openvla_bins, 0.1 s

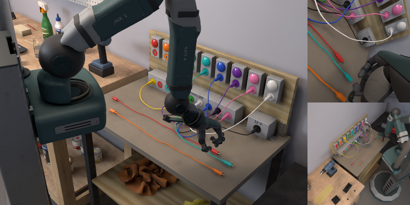R 201 157 1158, 25 94 23, 78 -33 53, 8, tips 18 31 106, 18 63 108, 6 44 74. Base. Camera 1656, -1 -86 -51

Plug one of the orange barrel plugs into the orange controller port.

130 139 131 126 128 127 21 128 128 128 128 128 128 128 128 128 128 128 128
